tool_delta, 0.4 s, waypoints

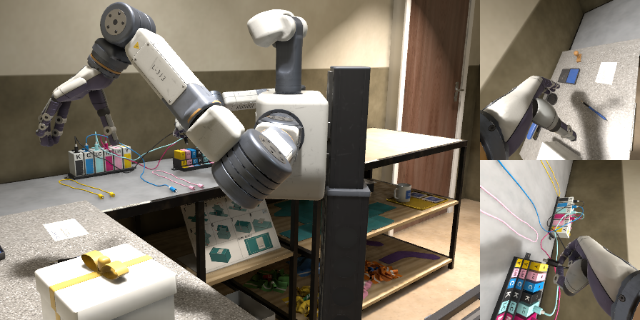R -228 312 1801, -16 72 68, -97 0 -22, 0, tips 17 36 106, 19 53 108, 7 45 63, -10 43 56, -22 42 51. L -290 144 817, 0 100 0, 99 0 -11, 96, tips 15 12 123, 21 -106 124, 4 -106 125, -13 -107 122, -28 -104 102. Base. Camera 458, 0 22 98, 100 0 0

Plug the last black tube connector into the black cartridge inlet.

R431451555512457508500t501505498i501495498m500500500r500500501l500500500 L500500500
